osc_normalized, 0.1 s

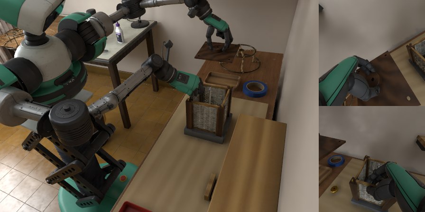R 525 227 980, 7 51 -86, 100 -4 5, 1, tips 15 38 124, 24 54 125, 6 55 125, -10 43 56, -22 42 51. L 551 438 1064, 1 0 -100, -100 -9 -1, 37, tips 16 -21 124, 24 -72 126, 6 -73 125, -10 -43 56, -22 -42 51. Base. Camera 771 -498 1533, -39 67 -63, 90 43 -10

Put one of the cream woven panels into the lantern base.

[0.000, 0.000, -0.006, 0.000, 0.000, 0.000, 1.00, -0.009, -0.036, 0.012, 0.005, 0.017, 0.008, 0.001, 0.014, 0.008, 0.000, 0.000, 0.000, 0.000, 0.000, 0.000, 0.000, 0.000, 0.000, 0.000, 0.000, 0.000, 0.55, 0.000, 0.000, 0.000, -0.001, 0.006, 0.000, 0.000, 0.000, 0.000, 0.000, 0.000, 0.000, 0.000, 0.000, 0.000, 0.000, 0.000, 0.000]
